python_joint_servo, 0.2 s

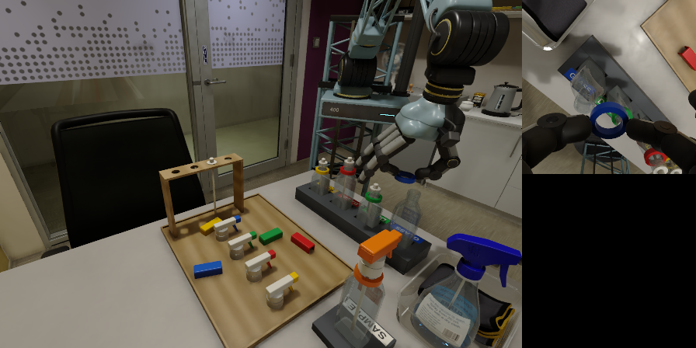R joints -13 35 1 93 -3 59 97, 717 155 232, -12 -6 -99, 15 -99 5, 33, tips 0 -29 158, 30 95 176, 0 27 160, -30 97 176. Torso joints 487. Base. Camera 1329 19 508, -84 -29 -47, -33 94 2
arm.servo_j([-0.234, 0.613, 0.016, 1.631, -0.049, 1.026, 1.700])
arm.gripper.move(0.033)
arm.move_thumb(0.000, -0.029, 0.158)
arm.move_index(0.030, 0.095, 0.176)
arm.move_middle(0.000, 0.027, 0.160)
arm.move_ring(-0.030, 0.097, 0.176)
torso.move(0.487)
base.move(0.000, 0.000, 0.000)

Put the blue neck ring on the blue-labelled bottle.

arm.servo_j([-0.273, 0.605, 0.022, 1.664, -0.042, 1.004, 1.740])
arm.gripper.move(0.019)
arm.move_thumb(0.000, -0.024, 0.156)
arm.move_index(0.030, 0.094, 0.176)
arm.move_middle(0.000, 0.019, 0.157)
